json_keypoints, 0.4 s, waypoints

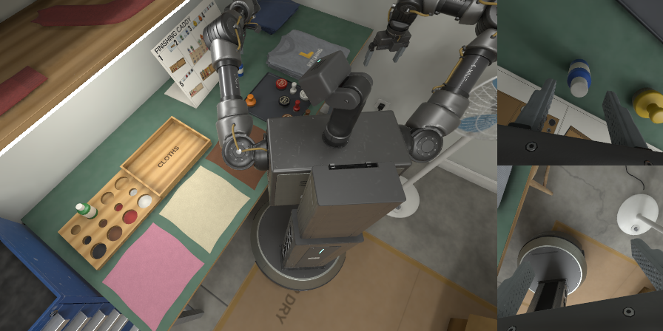R 515 -288 197, 0 0 -100, 10 -100 0, 110. L 687 278 112, 0 0 -100, -98 22 0, 54. Base. Camera -314 240 958, 46 2 -89, -4 -100 -4
{"right": {"points": [515.9, -288.1, 316.7, 509.2, -223.5, 196.7, 521.7, -352.9, 196.8]}, "left": {"points": [687.8, 277.6, 231.9, 651.2, 285.9, 112.0, 723.7, 269.5, 111.8]}, "base": [0.0, 0.0, 0.000]}

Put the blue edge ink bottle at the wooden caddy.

{"right": {"points": [515.8, -287.8, 316.5, 509.3, -223.2, 196.4, 521.7, -352.6, 196.5]}, "left": {"points": [691.1, 281.3, 157.3, 654.4, 289.4, 37.5, 727.0, 273.1, 37.2]}, "base": [0.2, 0.0, 0.000]}
